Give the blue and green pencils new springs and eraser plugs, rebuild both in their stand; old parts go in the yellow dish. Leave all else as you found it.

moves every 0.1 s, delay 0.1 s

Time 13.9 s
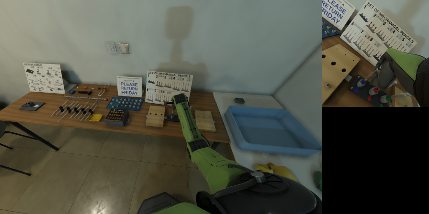C545 R524648397500600509504491600001t518535606i518558608m506543574r490540566e542618299 E483545

Rt500500499i500498499
Rt501503498i501497497m500500497r500500497
Rt501503497
Rt501505498i501495498m500500497r500500497
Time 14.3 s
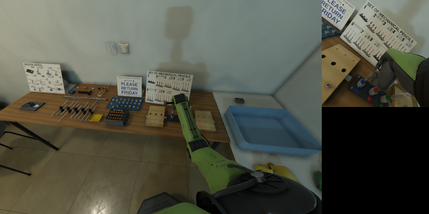C545 R524648397500600509504491600000t518534606i519555608m506543574r490540565e542618299 E483545

Rt500505498m500500497r500500497
Rm500500497
Rm500500497r500500497
Rm500500497r500501497
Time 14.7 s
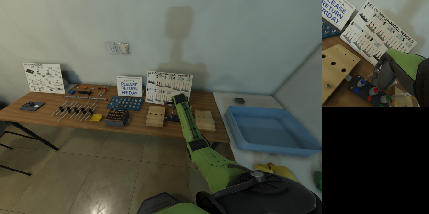C545 R524648397500600509504491600000t518535606i519555608m506544570r490540561e542618299 E483545

hold
Rm500500497r500501497
hold
Rm500500497r500501498
hold
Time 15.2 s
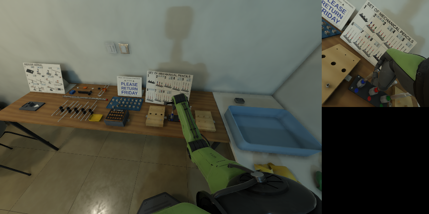C545 R524648397500600509504491600000t518535606i519555608m506544565r490542557e542618299 E483545

R499499500
Rm500501499r500501500
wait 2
Rt501507497i501494496
R500499499t501508496i501492495
R500498499t502509496
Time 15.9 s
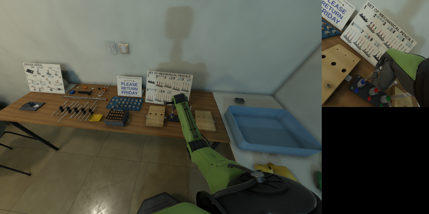C545 R523648397500600509504491600000t518536606i519555608m506545563r490543556e542618299 E483545

R500496500
R500495500
R499494500t501508496i502491495
R499495499
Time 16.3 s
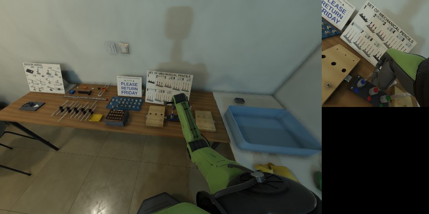C545 R523647397500600509504491600000t518537606i519554608m506545563r490543556e542618299 E483545

Rt500505498i501494497
R500499500t500503499i500496498
R500498500
R500497500m500500501
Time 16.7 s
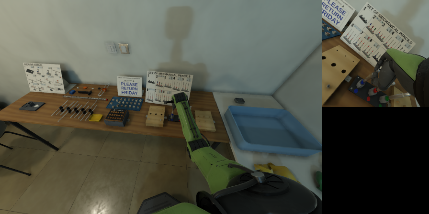C545 R523646397500600509504491600000t518536606i519554608m506545563r490543556e542618299 E483545

R500497500r500500501
hold
hold
hold
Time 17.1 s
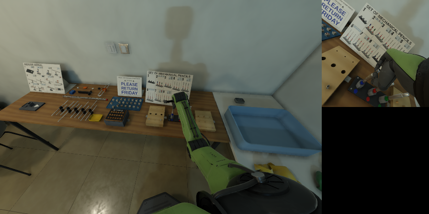C545 R523645397500600509504491600000t518536606i519554608m506544564r490543557e542618300 E483545

hold
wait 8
R500503500
R500505500t501503499i501496498m500500501r500499500
R500507500i501497498r500499501
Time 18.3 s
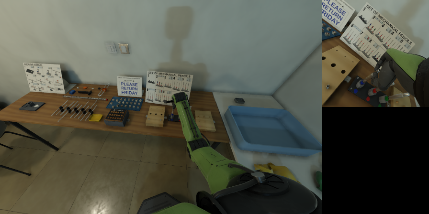C545 R523645397500600509504491600000t518536606i519554608m506544564r490543557e542618300 E483545

R500506500t501502499
Rt500501500i500499500
Rt499499500i499501500m500500499r500501499
R499500500t499498500i499502500r500501499
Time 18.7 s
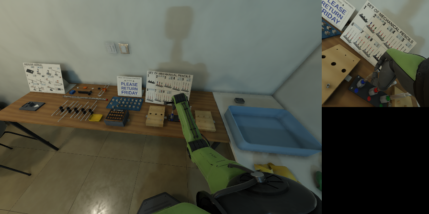C545 R523647397500600509504491600000t518535607i519555609m506544565r490542558e542618299 E483545

Rt500496501i500503500
Rt500496500i499504499
Ri499505500m500500501r500500501
Rt500501499m500499505r500498504
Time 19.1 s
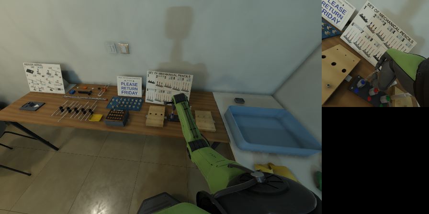C545 R523647397500600509504491600005t518531607i518559608m506544564r490543557e541618299 E483545

Ri500502500m500499507r500499505
Rm500499507r500499505
Rm500500506r500499505
Rm500500502
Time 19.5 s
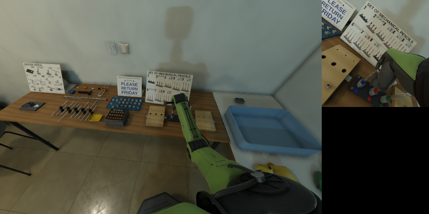C545 R523647397500600509504491600005t518532606i518562608m506543571r490542562e541618299 E483545

Rm500500502r500499503
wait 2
Rm500501501
R501500500t500504500i500496500
Ri501495500
Rt500504500i501495500
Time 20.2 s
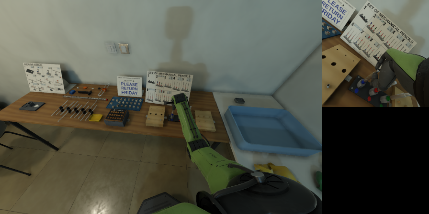C545 R523647397500600509504491600004t518533606i518561608m506544574r490540566e542618299 E483545

Ri501495500
Rt500498500i500499499
Rt500500499i500497498m500500499r500500499
Rt500503498i500496497m500500497r500500497
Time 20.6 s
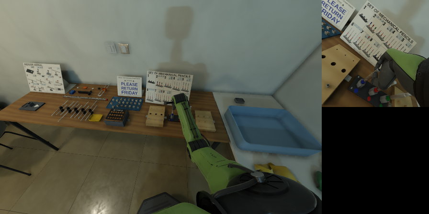C545 R524647397500600509504491600000t518535607i519556609m506544574r490540566e542618299 E483545

Ri500497498
Rt501505498i501496499m500500497r500500497
Rm500500497r500500497
Rm500500497
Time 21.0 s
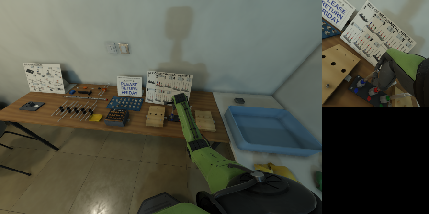C545 R524647397500600509504491600000t517535606i519555607m507544571r490540563e542618299 E483545

Rm500500497r500500497
Rt500505498i500495498m500500497r500501497
hold
Rm500500497r500501497
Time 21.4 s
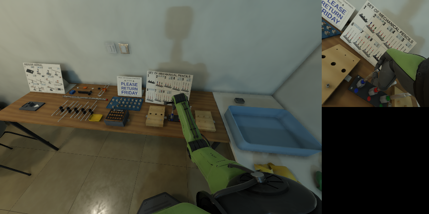C545 R524647397500600509504491600000t518536606i519555608m507544567r490541559e542618299 E483545

hold
Rt501505498m500500497r500501498
hold
hold
R500497500
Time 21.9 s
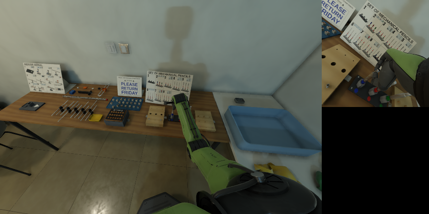C545 R524647397500600509504491600000t517536606i519555608m507544564r490542556e542618299 E483545

R500494500
R500492500
R500493499t501504498i501496497m500501500
R500493500
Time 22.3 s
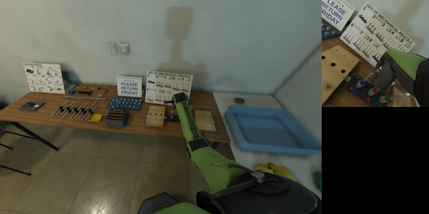C545 R524645397500600509504491600000t517536606i519555608m507544563r490542556e542618299 E483545

R500493500i501496498
R500492500m500500501r500500501
R500493500
R500493500500501500500
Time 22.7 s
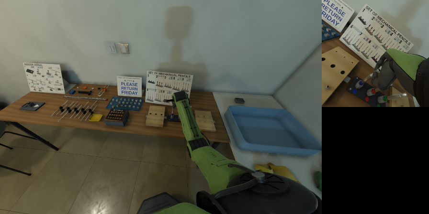C545 R524642397500600509504491600000t518536606i519555608m507545563r490542556e542617300 E483545

R501493499
R509491498500503500500
R519490495500506500500
R533493492499511500500
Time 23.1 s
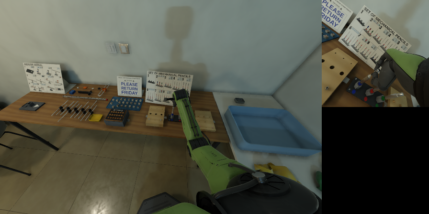C545 R525639397500600509506491599000t518536606i519555608m507545564r490543557e543617301 E483545

R544497489500514500500
R551499488500517500500
R552501487500518500500
R552500487500518500500
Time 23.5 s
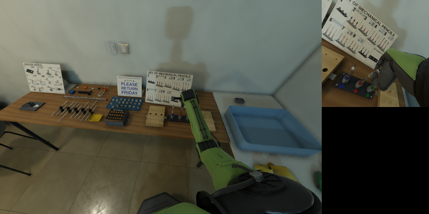C545 R542637392502600508525491596000t518536606i519555608m507545564r490543557e554617298 E483545

R551500487501518499500
R550499487500518499500
R548501488500518499500
R543512489500516499500
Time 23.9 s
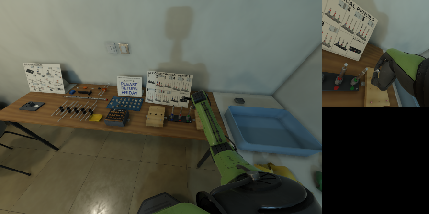C545 R563637387505600508550490586000t518536606i519555608m507545564r490543557e568616294 E483545

R537525491500511499500
R522539495501503499500
R508548498500495500500
R501551499500491500500
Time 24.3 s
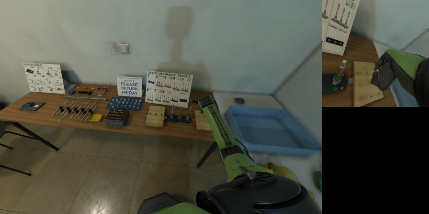C545 R578647384506599508562490578000t518536606i519555608m507545564r490543557e575615289 E483545

R500547500500491500500
R500539499500492500500
R500531499500494500500
R500521500501496500500
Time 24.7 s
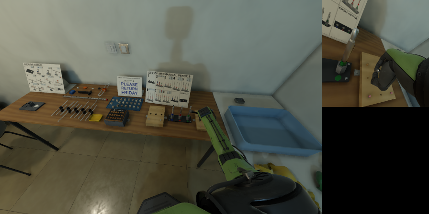C545 R578667384506600508553490584000t518536606i519555608m507545564r490543557e573619285 E483545

R500513500501497500500
R499506500
hold
hold
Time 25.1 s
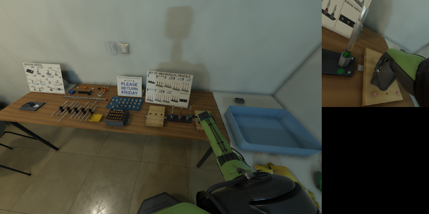C545 R578674383505599509549490587000t518536606i519555608m507545564r490543557e572620284 E483545

hold
hold
R500502501
R500504502500499500500
R500504502
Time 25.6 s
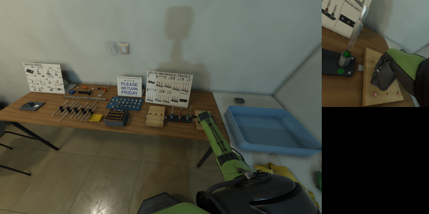C545 R578674384505599509549490587000t518536606i519555608m507545564r490543557e572620284 E483545

R500503500
R500503500
R500504500500499500500
R500504500
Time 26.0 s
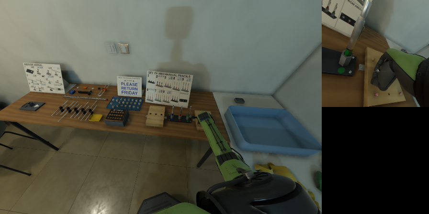C545 R578676384505599509548490587000t518536606i519555608m507545564r490543557e571620285 E483545

R500504499
R500503500
R500502500t500503499i500497499
Rt500501500i500499500
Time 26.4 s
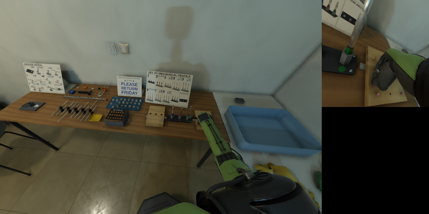C545 R578677384505599509547490588000t518535606i519555608m507545564r490543557e571620285 E483545

Rt500499500i500501500
Rt500498500i500502500
Rt500496501i500503499
Rt500495501i500504499
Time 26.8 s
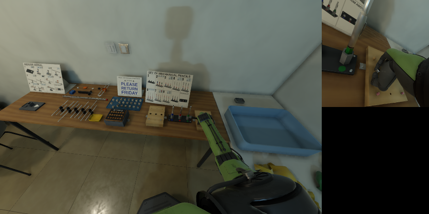C545 R578677384505599509547490588002t518534606i519557609m507545564r490543557e571620285 E483545

Rt500496500i499507500m500499505r500499504
Rt500498499i499505500m500499507r500499505
Rm500499507r500499505
Rm500500505r500499505
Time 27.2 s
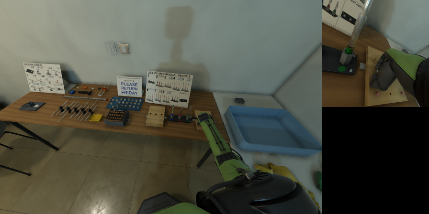C545 R578677384505599509547490588008t518530606i518563608m507544569r490541561e571620285 E483545

Rm500500504r500499504
Rr500499503
hold
Rr500500501
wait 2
R500497500i500501500
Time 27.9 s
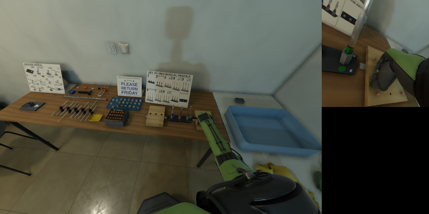C545 R578677384505599509547490588008t518530606i518564608m507543574r490540566e571620285 E483545

R500494500
R500491500500501500500
R499489500500502500500
R499482500500503500500
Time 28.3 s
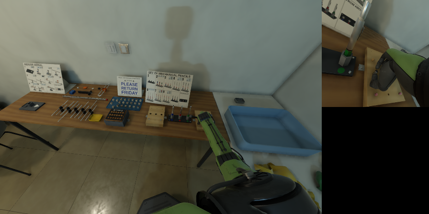C545 R578675384505599509548490587009t518530606i518564608m507543574r490540566e571620285 E483545

R500475500500505500500
R500464500499507500500
R500455500499509500500
R499449500499510500500
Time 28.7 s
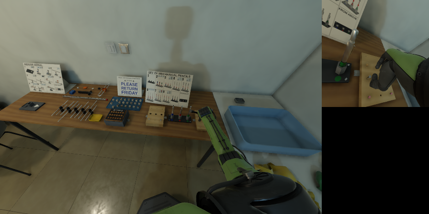C545 R578662384506599508555490583009t518530606i518564608m507543574r490540566e573619285 E483545

R498449500499510501500
R490452504499505501500
R480460509499498500500
R469476513499490500500
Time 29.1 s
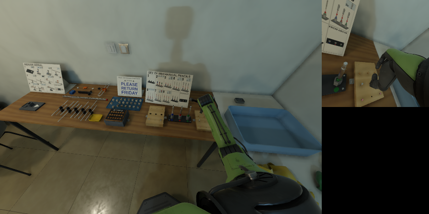C545 R576641385505600507563491577009t518530606i518564608m507543574r490540566e574614291 E483545

R464491515500486500500
R466499514500486500500
R472501512500488500500
R480501509500492500500
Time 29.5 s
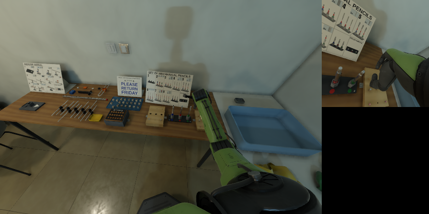C545 R562637391504600507548492587009t518530606i518564608m507543574r490540566e566614296 E483545

R486500505500495500500
R493500503
R497500501501499500500
hold
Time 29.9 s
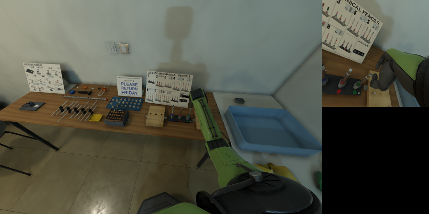C545 R557637393504600507542492590009t518530606i518564608m507543574r490540566e562615298 E483545

R500500500500500500500
hold
hold
hold
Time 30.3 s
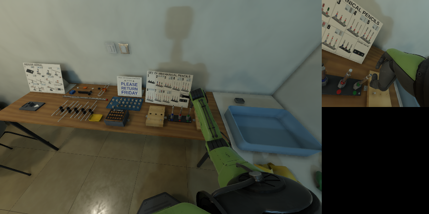C545 R557637393504600508542492590009t518530606i518564608m507543574r490540566e562615298 E483545

R500507500500499500500
R499515500
R499520500500498500500
R499519501500498500500
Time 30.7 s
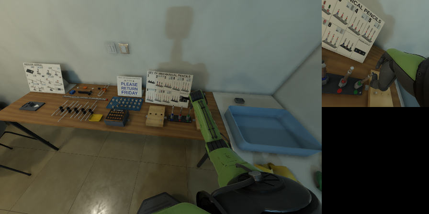C545 R557641393503600508541492591009t518530606i518564608m507543574r490540566e562615297 E483545

R499517500500498500500
R499512500
R499506500500499500500
hold
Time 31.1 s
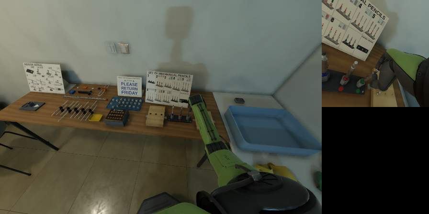C545 R557648393503600508538492592009t518530606i518564608m507543574r490540566e561617296 E483545

R499500500
Rt500504501i500495500
hold
R500500500t500504500i501495500
Rt500503500i501494500
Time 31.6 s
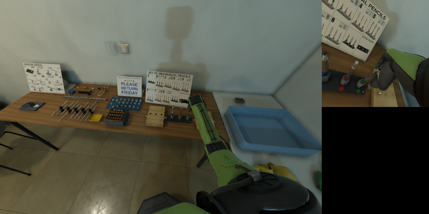C545 R557648393503600508538492592005t518532607i518561608m507543574r490540566e561617296 E483545

Ri501495500
Ri501495500
Rt500498499i500499499
Rt500501498i500497498m500500499r500500499
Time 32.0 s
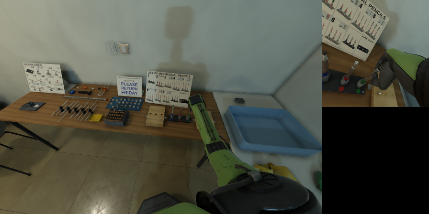C545 R557648393503600508538492592000t518535607i519556609m507543574r490540566e561617296 E483545

Rt500503497i500496497m500500497r500500497
hold
Rt501505498i501496498m500500497r500500497
Rm500500497r500500497
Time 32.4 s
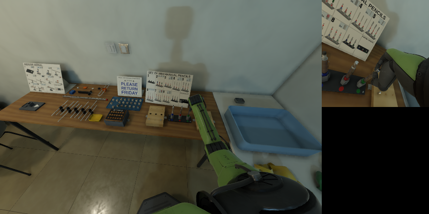C545 R557648393503600508538492592000t518535605i519555607m507544572r490540564e561617296 E483545

Rm500500497
Rt500504499m500500497r500500497
Ri500496498m500500497r500501497
Rt501505498i501495498m500500497
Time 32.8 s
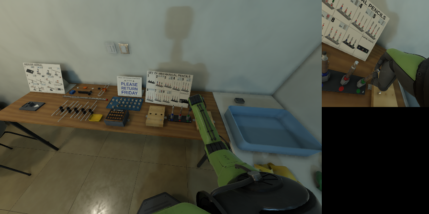C545 R557648393503600508538492592000t518535605i519555607m507544568r490540561e561617296 E483545

R500499500t501507497i501492496m500500497r500501497
Rt501508497m500500497r500501498
R500497500i502492496m500501498r500501498
R500496500m500501498r500501499
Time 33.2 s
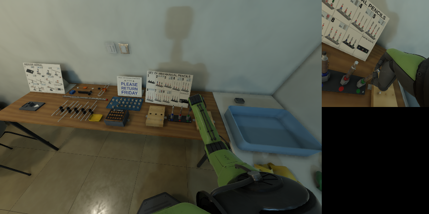C545 R557648393503600508538492592000t518535606i519554608m507544565r490542557e561617296 E483545

R500495500t501508496i502491495r500501499
R499495500
R499495500
R500497499500501500500t501506498i499494497
